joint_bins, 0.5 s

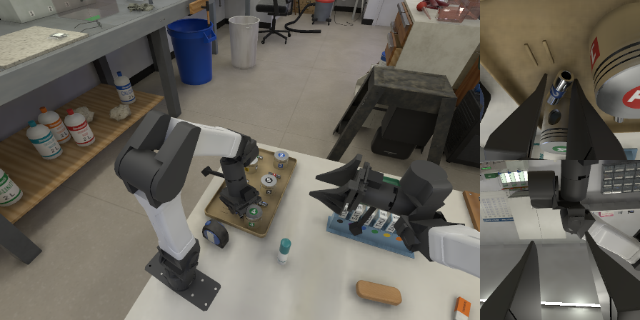R joints 36 8 124 -42 34 -6, 341 80 198, -5 100 -1, -99 -5 -10, 49. L joints 2 -1 128 58 74 -109, 298 285 19, -10 -27 -96, 94 -34 0, 26. Camera -89 42 651, 63 37 -68, 51 -86 0

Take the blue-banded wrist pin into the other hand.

128 128 128 128 128 128 166 128 129 127 129 128 128 13
